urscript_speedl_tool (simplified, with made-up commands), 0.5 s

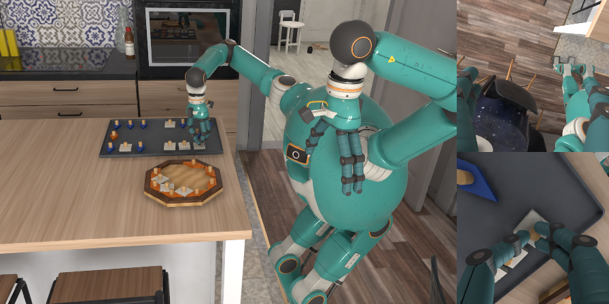R -88 666 1307, 4 100 -3, 80 -5 -59, 5, tips 0 -12 146, 12 10 147, -12 9 147. L 207 381 652, 0 100 0, -34 0 94, 126, tips 0 75 145, 12 -74 147, -12 -74 147. Base. Camera 702, 2 48 88, 100 -3 0

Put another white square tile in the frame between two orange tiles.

right: speedl(in_tool([-0.003, 0.007, -0.057, 0.00, 0.00, 0.00]), a=5)
right: rq_move(255)
right: set_thumb([0.000, 0.000, 0.000])
right: set_index([0.000, -0.004, -0.002])
right: set_middle([0.000, -0.005, -0.001])
left: speedl(in_tool([0.000, 0.000, 0.000, 0.00, 0.00, 0.00]), a=5)
left: rq_move(0)
left: set_thumb([0.000, 0.000, 0.000])
left: set_index([0.000, 0.000, 0.000])
left: set_middle([0.000, 0.000, 0.000])
set_base([0.000, 0.000, 0.000])
